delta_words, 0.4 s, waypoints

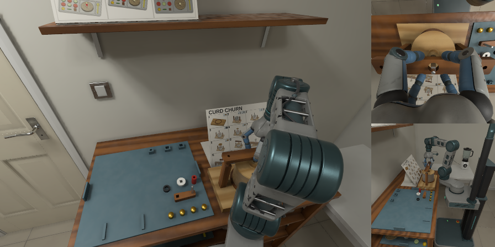R 285 476 436, 0 100 0, -83 0 56, 62, tips 0 -40 156, 40 0 157, 0 41 157, -41 0 157. Base. Head -13 38. Camera 709, 0 62 79, 100 0 0

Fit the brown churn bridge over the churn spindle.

R down 8 near 1 tipaway 0 close 14t500513496i478500492m500476492r522500492 B500500500 E501500
